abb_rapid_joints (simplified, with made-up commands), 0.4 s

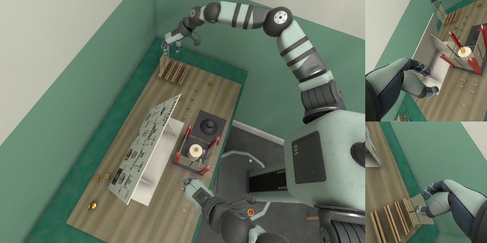R joints 121 49 34 58 28 -32 -72, 625 -454 209, 1 4 -100, 98 21 2, 28, tips 12 19 105, 20 60 106, 5 59 105, -8 34 55. L joints 162 29 22 124 14 -13 -42, 455 139 290, 1 0 -100, -78 63 0, 39, tips 13 -14 104, 20 -66 105, 6 -66 105, -8 -34 55. Torso joints 728. Base. Camera 540 168 880, -2 -39 -92, -99 -14 8
T_ROB_R: MoveAbsJ [120.6,49.1,34.5,57.8,28.0,-32.0,-72.3], v10, fine, tool0;
T_ROB_R: g_MoveTo 27.6;
T_ROB_R: Set_thumb [12.3,19.3,104.7];
T_ROB_R: Set_index [19.8,59.8,105.6];
T_ROB_R: Set_middle [5.1,59.3,105.5];
T_ROB_R: Set_ring [-8.1,34.2,55.2];
T_ROB_L: MoveAbsJ [162.4,29.4,21.6,124.5,13.6,-13.0,-41.9], v10, fine, tool0;
T_ROB_L: g_MoveTo 39.2;
T_ROB_L: Set_thumb [12.7,-13.8,104.3];
T_ROB_L: Set_index [20.1,-65.6,105.3];
T_ROB_L: Set_middle [5.6,-65.6,105.4];
T_ROB_L: Set_ring [-8.4,-33.7,55.4];
Set_torso [727.7];
Set_base [0.0,0.0,0.0];

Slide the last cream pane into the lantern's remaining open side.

T_ROB_R: MoveAbsJ [112.0,39.9,35.3,41.4,33.1,-26.0,-55.4], v200, fine, tool0;
T_ROB_R: g_MoveTo 28.0;
T_ROB_R: Set_thumb [12.3,19.4,104.7];
T_ROB_R: Set_index [19.8,59.5,105.9];
T_ROB_R: Set_middle [5.1,59.2,104.7];
T_ROB_R: Set_ring [-8.1,34.2,55.3];
T_ROB_L: MoveAbsJ [162.5,29.4,21.6,124.5,13.6,-13.0,-41.9], v10, fine, tool0;
T_ROB_L: g_MoveTo 39.4;
T_ROB_L: Set_thumb [12.5,-14.0,104.2];
T_ROB_L: Set_index [20.6,-65.6,104.8];
T_ROB_L: Set_middle [5.7,-65.7,105.4];
T_ROB_L: Set_ring [-8.4,-34.0,55.2];
Set_base [0.0,0.1,0.0];
